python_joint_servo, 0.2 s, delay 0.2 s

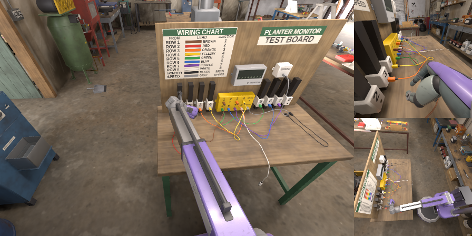R joints -3 84 239 -49 -78 143, 840 -114 980, 58 -24 -78, -47 -88 -7, 1, tips 15 34 122, 16 63 122, 6 36 87, -8 31 78, -18 32 70. Torso joints 705. Base. Camera 39 155 1692, 72 -14 -67, -19 -98 0
arm.servo_j([-0.053, 1.474, 0.239, -0.847, -1.361, 2.503])
arm.gripper.move(0.001)
arm.move_thumb(0.015, 0.034, 0.122)
arm.move_index(0.016, 0.063, 0.122)
arm.move_middle(0.006, 0.036, 0.087)
arm.move_ring(-0.008, 0.031, 0.078)
arm.move_little(-0.018, 0.032, 0.070)
torso.move(0.705)
base.move(0.000, 0.000, 0.000)

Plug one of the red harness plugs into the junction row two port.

arm.servo_j([-0.233, 1.447, 0.243, -0.900, -1.548, 2.717])
arm.move_thumb(0.016, 0.044, 0.118)
arm.move_index(0.017, 0.058, 0.121)
arm.move_middle(0.006, 0.035, 0.085)
arm.move_ring(-0.008, 0.031, 0.076)
arm.move_little(-0.018, 0.033, 0.070)
